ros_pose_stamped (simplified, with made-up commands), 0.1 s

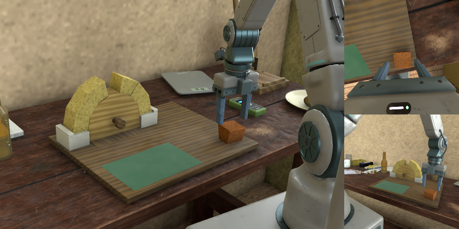R 499 -148 88, 0 0 -100, -2 -100 0, 69. Camera -338 581 569, 77 -50 -40, -52 -85 5
pose: {position: {x: 0.4992, y: -0.1479, z: 0.0875}, orientation: {x: -1.000, y: 0.008, z: 0.001, w: 0.001}}
gripper: {position: 0.0693}

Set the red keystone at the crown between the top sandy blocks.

pose: {position: {x: 0.4984, y: -0.1500, z: 0.0754}, orientation: {x: -1.000, y: 0.012, z: 0.001, w: 0.001}}
